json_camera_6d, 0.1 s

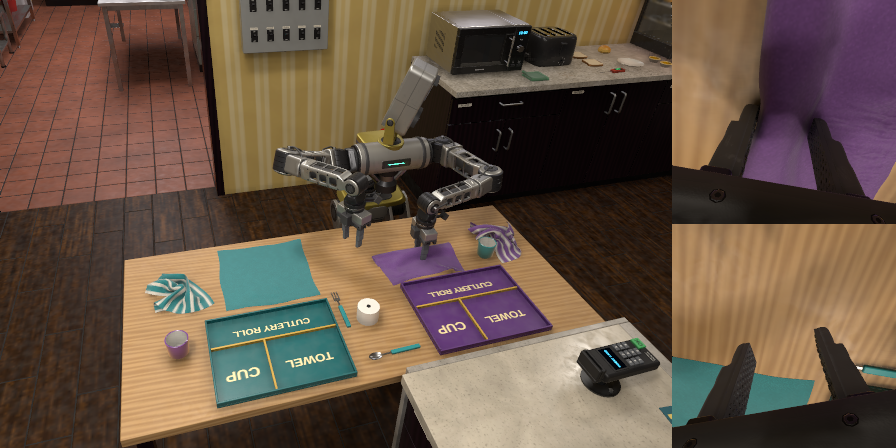R 53 49 1710, -4 81 58, 67 45 -59, 50. L 302 101 1875, -4 81 58, 30 57 -77, 42. Base. Camera 1178, 4 -81 -58
{"right": {"position": [0.053, 0.049, 1.710], "rotation": [0.742, -0.367, 0.561, 0.670, 0.452, -0.589], "gripper": 0.050}, "left": {"position": [0.302, 0.101, 1.875], "rotation": [0.954, -0.141, 0.265, 0.297, 0.565, -0.770], "gripper": 0.042}, "base": [0.000, 0.000, 0.000]}

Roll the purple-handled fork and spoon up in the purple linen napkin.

{"right": {"position": [0.053, 0.049, 1.710], "rotation": [0.742, -0.367, 0.561, 0.670, 0.452, -0.589], "gripper": 0.050}, "left": {"position": [0.302, 0.101, 1.875], "rotation": [0.954, -0.141, 0.265, 0.297, 0.565, -0.769], "gripper": 0.038}, "base": [0.000, 0.000, 0.000]}
